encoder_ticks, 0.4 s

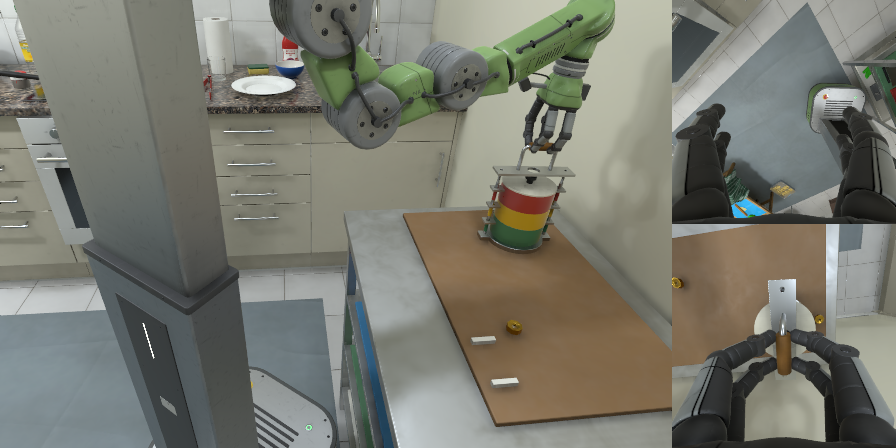R joints 32 26 66 20 114 156 47, 523 -470 257, -5 6 -100, 82 57 -1, 13, tips 18 -15 145, 18 14 146, -18 14 145, -18 -14 145. L joints 49 -28 88 58 72 -161 113, 325 477 195, 0 0 -100, 0 -100 0, 126, tips 18 74 147, 18 -74 147, -18 -74 147, -18 74 147. Torso joints 812. Base. Camera -460 -579 629, 70 44 -56, 55 -83 3
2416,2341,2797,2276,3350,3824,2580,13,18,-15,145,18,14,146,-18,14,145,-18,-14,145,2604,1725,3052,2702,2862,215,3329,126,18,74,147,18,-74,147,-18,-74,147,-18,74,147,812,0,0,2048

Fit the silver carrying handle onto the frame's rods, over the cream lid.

2416,2327,2808,2273,3381,3792,2608,0,18,-3,141,18,-4,138,-18,-3,138,-18,3,138,2604,1727,3045,2707,2859,218,3327,126,18,74,147,18,-74,147,-18,-74,147,-18,74,147,814,0,0,2048
